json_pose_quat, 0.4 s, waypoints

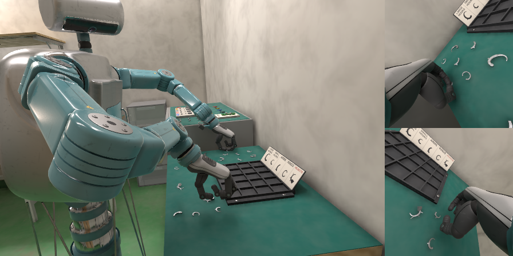R 428 -228 36, 0 0 -100, 98 -21 0, 7, tips 17 31 106, 18 63 108, 6 43 74. L 572 245 -4, 0 0 -100, -97 25 0, 0, tips 17 -38 106, 19 -53 108, 6 -44 72. Base. Camera 338 -770 372, 7 97 -23, 99 -10 -8
{"right": {"position": [0.428, -0.228, 0.036], "rotation": [0.000, 0.777, 0.629, 0.000], "gripper": 0.007, "thumb": [0.017, 0.031, 0.106], "index": [0.018, 0.063, 0.108], "middle": [0.006, 0.043, 0.074]}, "left": {"position": [0.572, 0.245, -0.004], "rotation": [0.001, 0.614, -0.789, 0.002], "gripper": 0.000, "thumb": [0.017, -0.038, 0.106], "index": [0.019, -0.053, 0.108], "middle": [0.006, -0.044, 0.072]}, "base": [0.000, 0.000, 0.000]}

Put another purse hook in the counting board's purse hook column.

{"right": {"position": [0.429, -0.228, 0.036], "index": [0.017, 0.063, 0.108]}, "left": {"position": [0.572, 0.251, 0.020], "rotation": [0.002, 0.614, -0.789, 0.001], "thumb": [0.018, -0.040, 0.106], "index": [0.020, -0.050, 0.107], "middle": [0.006, -0.044, 0.070]}}
